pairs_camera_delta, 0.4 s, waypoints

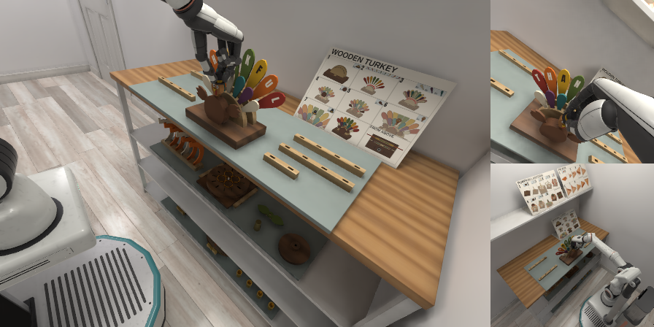R -88 -255 645, -5 68 73, 68 -51 52, 13, tips 19 59 175, 31 96 181, 5 90 179, -14 57 94, -30 56 85. Base. Camera 1297, 12 -75 -65

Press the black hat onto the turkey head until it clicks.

position x=+0 y=-3 z=-3 rotation rx=+0.1 ry=+0.2 rz=-0.2 grip=-12 thumb thumb_x=+1 thumb_y=+8 thumb_z=-3 index index_x=-1 index_y=-7 index_z=-1 middle middle_x=+0 middle_y=-3 middle_z=-1 ring ring_x=+0 ring_y=+0 ring_z=+0 little little_x=+0 little_y=+0 little_z=+0 | base forward=+0 left=+0 turn_left=+0.0
